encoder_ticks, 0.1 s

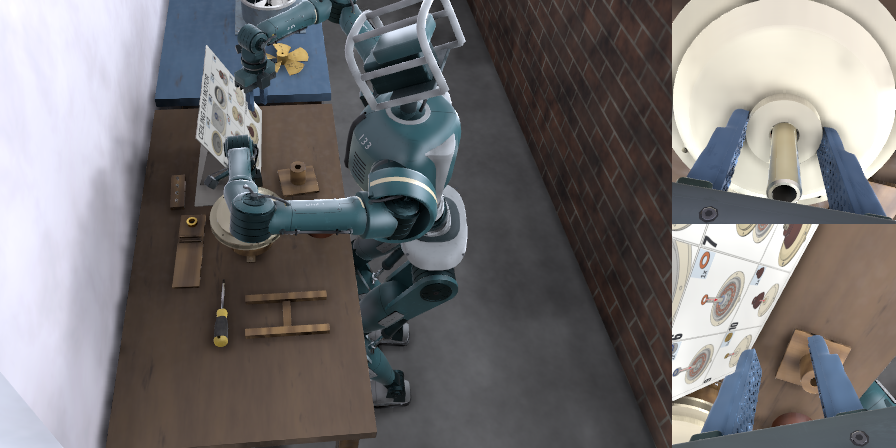R joints 113 60 -105 109 -77 91 -91, 427 -277 230, 1 1 -100, -66 -75 -1, 36. L joints 103 20 -108 101 -80 74 97, 417 34 137, -2 -1 -100, 33 -94 0, 51. Torso joints 350. Base. Camera 158 1118 1371, 1 -64 -76, -100 -6 3
3334,2732,855,3291,1167,3079,1012,36,3215,2273,816,3201,1142,2888,3154,51,350,0,0,2048

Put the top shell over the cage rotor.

3334,2733,855,3292,1166,3079,1012,36,3211,2272,813,3201,1136,2884,3156,41,350,0,0,2048
